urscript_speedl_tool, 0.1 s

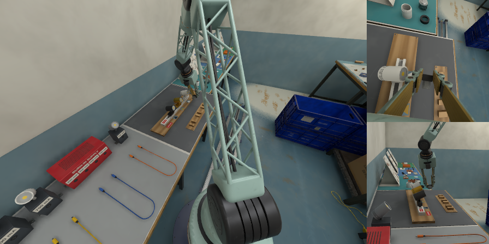R 106 601 964, 33 91 26, 84 -16 -51, 35. Base. Head -32 45. Camera 716, 0 70 71, 100 0 0

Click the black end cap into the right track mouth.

speedl(in_tool([0.205, -0.054, 0.071, 0.13, -0.15, 0.10]), a=5)
rq_move(255)
set_base([0.000, 0.000, 0.00])
set_head([0.00, 0.00])
